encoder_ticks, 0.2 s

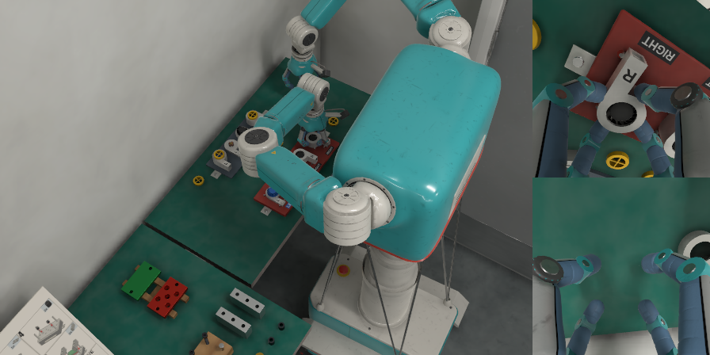R joints 93 56 -115 104 94 -51 29, 438 -257 865, 0 1 -100, 84 54 1, 50, tips 0 -32 123, 32 0 123, 0 32 123, -32 0 123. L joints 80 -2 -85 75 -104 78 -104, 329 -116 833, 0 -1 -100, -95 31 0, 33, tips 0 24 122, 24 0 121, 0 -23 122, -24 0 122. Torso joints 470. Base. Camera -232 948 2415, 32 -46 -83, -86 -50 -6
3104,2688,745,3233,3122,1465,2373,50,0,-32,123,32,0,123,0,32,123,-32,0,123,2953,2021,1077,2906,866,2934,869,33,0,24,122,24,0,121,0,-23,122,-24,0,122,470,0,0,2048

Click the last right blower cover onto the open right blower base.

3104,2689,746,3232,3125,1464,2370,50,0,-32,123,32,0,123,0,32,123,-33,0,123,2947,2018,1068,2899,863,2928,867,19,0,13,117,8,0,115,0,-7,115,-8,0,115,469,0,0,2048
